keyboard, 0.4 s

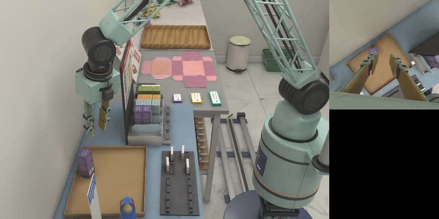R -243 703 917, -16 98 13, 67 1 74, 41. Camera 914, 0 56 83, 100 0 0

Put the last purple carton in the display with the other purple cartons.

> a16 f14 s9 q8 z11
